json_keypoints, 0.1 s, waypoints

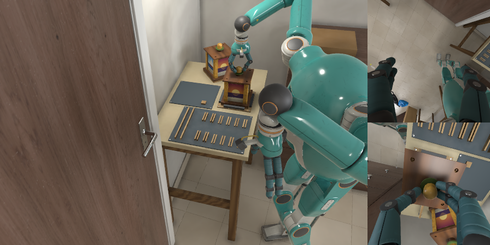R 199 -468 193, 0 0 -100, 98 -19 0, 29, tips 0 -24 146, 12 22 147, -12 22 147. L 398 351 417, 0 -1 -100, 0 -100 1, 126, tips 0 75 145, 12 -74 147, -12 -74 147. Base. Camera 671 896 1111, -10 -74 -66, -98 17 -5
{"right": {"points": [199.1, -468.6, 312.9, 175.1, -463.5, 192.9, 223.1, -473.0, 192.9], "thumb": [0.0, -23.7, 145.8], "index": [11.5, 22.1, 146.6], "middle": [-11.5, 22.5, 146.7]}, "left": {"points": [397.8, 352.2, 537.2, 398.3, 278.3, 417.7, 398.2, 424.4, 416.6], "thumb": [0.0, 75.1, 145.4], "index": [11.5, -74.0, 146.6], "middle": [-11.5, -74.0, 146.6]}, "base": [0.0, 0.0, 0.000]}

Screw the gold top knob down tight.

{"right": {"points": [200.2, -468.8, 312.8, 181.5, -464.7, 192.9, 218.7, -472.3, 192.8], "thumb": [0.0, -18.2, 145.8], "index": [11.5, 17.6, 146.6], "middle": [-11.5, 18.0, 146.7]}, "left": {"points": [397.4, 351.4, 537.4, 397.5, 278.4, 417.4, 397.4, 424.5, 417.4]}, "base": [0.0, -0.5, 0.001]}
